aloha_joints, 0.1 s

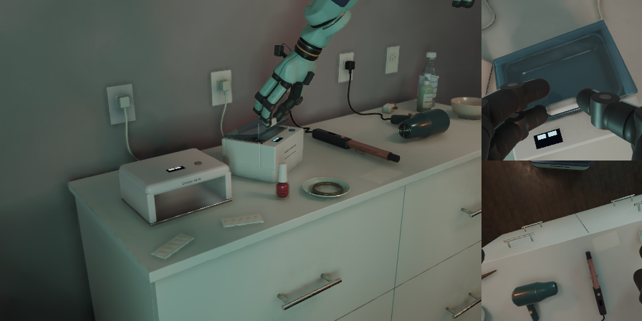R joints -35 32 4 73 -51 106 -82, 532 28 419, 0 0 -100, 0 100 0, 152, tips 0 -92 177, 15 90 178, -15 90 178. L joints 0 42 -16 83 -55 40 129, 755 456 146, 34 34 -88, 52 -84 -13, 28, tips 0 27 176, 15 -21 176, -15 -25 178. Torso joints 516. Camera -333 818 457, 91 -23 -35, -26 -97 -3
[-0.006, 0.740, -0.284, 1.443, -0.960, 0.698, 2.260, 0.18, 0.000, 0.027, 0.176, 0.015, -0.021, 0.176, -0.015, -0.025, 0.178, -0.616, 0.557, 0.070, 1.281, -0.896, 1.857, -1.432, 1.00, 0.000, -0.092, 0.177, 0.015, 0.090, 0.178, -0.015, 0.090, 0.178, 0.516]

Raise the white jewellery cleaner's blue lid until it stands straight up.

[0.020, 0.731, -0.254, 1.376, -0.930, 0.770, 2.157, 0.08, 0.000, 0.021, 0.174, 0.015, -0.020, 0.176, -0.015, -0.020, 0.176, -0.617, 0.558, 0.070, 1.281, -0.896, 1.857, -1.431, 1.00, 0.000, -0.092, 0.177, 0.015, 0.090, 0.178, -0.015, 0.090, 0.178, 0.516]
